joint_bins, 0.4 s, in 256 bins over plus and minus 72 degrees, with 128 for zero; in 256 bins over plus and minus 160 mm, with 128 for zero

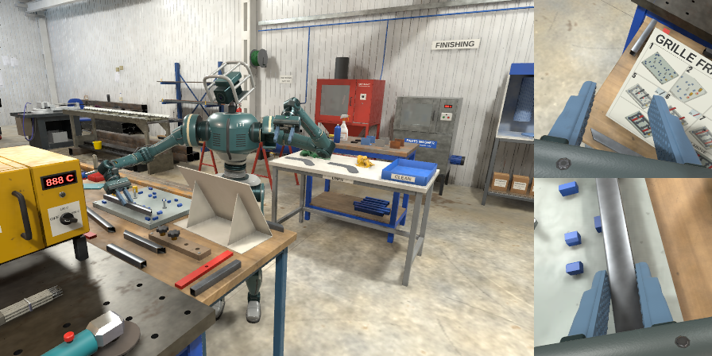R joints -10 60 15 87 -75 77 -74, 413 -439 65, 37 63 -69, 86 -50 0, 24. L joints 64 62 -21 123 -109 93 34, 473 290 395, 77 -17 -62, -20 -98 2, 49. Torso joints 434. Base. Camera 1813 316 619, -96 -6 -28, -7 100 2

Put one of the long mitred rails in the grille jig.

128 127 126 126 127 127 126 0 128 128 128 128 128 128 128 114 128 128 128 128
